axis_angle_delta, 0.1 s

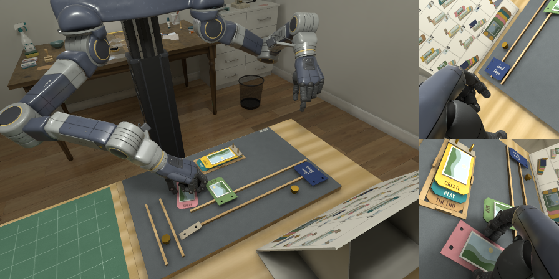R 490 -84 32, 0 1 -100, 32 95 1, 51, tips 15 13 124, 23 80 125, 7 80 125, -10 40 66, -22 39 60. L 445 343 163, 0 0 -100, -91 42 0, 35, tips 15 -12 124, 15 -82 125, 6 -43 74, -10 -40 66, -22 -40 59. Base. Camera 955 -198 571, -73 31 -61, 44 90 -6

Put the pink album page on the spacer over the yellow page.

right position: 0.0 0.0 -0.1; gripper: 4.9; thumb: 0.0 0.3 0.0; index: 0.0 -0.2 0.0; middle: 0.0 -0.2 0.0; ring: 0.0 0.0 0.0; little: 0.0 0.0 0.0
left position: 0.0 0.0 0.0; index: 0.0 0.0 0.0; middle: 0.0 -0.1 0.1; ring: 0.0 0.0 0.0; little: 0.1 0.0 -0.1
base: 0.0 0.0 0.0
